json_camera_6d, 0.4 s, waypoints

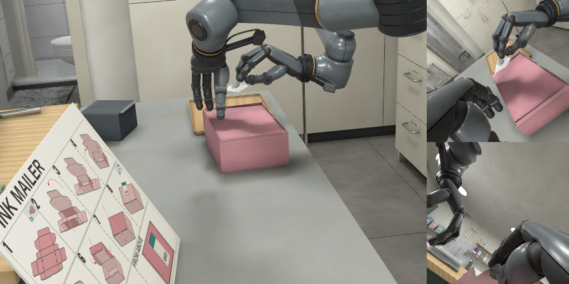R 68 -145 1434, -86 51 5, -49 -80 -35, 0, tips 16 42 122, 24 51 124, 6 51 123, -12 45 119. L 9 -71 1292, 8 94 33, 17 32 -93, 50, tips 16 -13 124, 27 -80 124, 6 -80 125, -16 -81 121. Base. Camera 1321, -7 -94 -35
{"right": {"position": [0.068, -0.145, 1.434], "rotation": [0.134, 0.327, -0.935, -0.494, -0.796, -0.349], "gripper": 0.000, "thumb": [0.016, 0.042, 0.122], "index": [0.024, 0.051, 0.124], "middle": [0.006, 0.051, 0.123], "ring": [-0.012, 0.045, 0.119]}, "left": {"position": [0.009, -0.071, 1.292], "rotation": [0.983, -0.128, 0.134, 0.169, 0.317, -0.933], "gripper": 0.050, "thumb": [0.016, -0.013, 0.124], "index": [0.027, -0.080, 0.124], "middle": [0.006, -0.080, 0.125], "ring": [-0.016, -0.081, 0.121]}, "base": [0.000, 0.000, 0.000]}

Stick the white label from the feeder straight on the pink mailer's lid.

{"right": {"position": [0.082, -0.142, 1.425], "rotation": [0.156, 0.321, -0.934, -0.488, -0.797, -0.356], "gripper": 0.000, "thumb": [0.021, 0.057, 0.116], "index": [0.023, 0.038, 0.118], "middle": [0.006, 0.045, 0.121], "ring": [-0.013, 0.045, 0.119]}, "left": {"position": [0.009, -0.072, 1.292], "rotation": [0.983, -0.128, 0.134, 0.169, 0.317, -0.933], "gripper": 0.050, "thumb": [0.016, -0.013, 0.124], "index": [0.026, -0.080, 0.124], "middle": [0.006, -0.080, 0.125], "ring": [-0.016, -0.080, 0.121]}, "base": [0.000, 0.000, 0.000]}
